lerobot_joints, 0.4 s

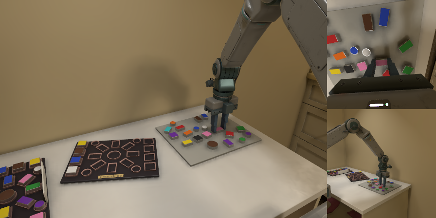R joints 21 51 1 90 0 40 -19, 595 -191 25, -1 2 -100, -1 -100 -2, 33. Torso joints 538. Base. Camera 31 319 469, 80 -40 -45, -45 -89 -1
{"j1.pos": 20.7, "j2.pos": 51.3, "j3.pos": 1.0, "j4.pos": 89.7, "j5.pos": -0.1, "j6.pos": 39.6, "j7.pos": -19.3, "grip.pos": 30, "t1.pos": 537.8, "forward.pos": 0.0, "left.pos": 0.0, "turn_left.pos": 0.0}

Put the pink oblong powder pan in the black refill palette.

{"j1.pos": 18.4, "j2.pos": 48.3, "j3.pos": 0.1, "j4.pos": 90.3, "j5.pos": 1.0, "j6.pos": 41.9, "j7.pos": -15.2, "grip.pos": 26, "t1.pos": 537.8, "forward.pos": 0.0, "left.pos": 0.0, "turn_left.pos": 0.0}
